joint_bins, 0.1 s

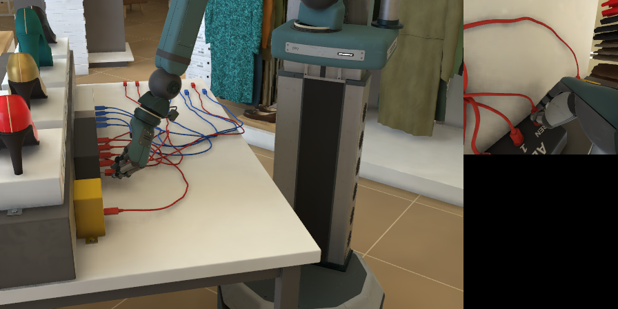R joints 31 60 99 -14 -89, 555 -335 38, 8 -75 -66, 71 50 -49, 0, tips 15 37 125, 16 59 126, 7 45 62. Torso joints 699. Base. Camera 1583 371 628, -85 -34 -41, -38 93 2

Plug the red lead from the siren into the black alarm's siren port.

128 128 128 128 128 0 128 128 128 128 128 128 128 128 128 128 128 128 128
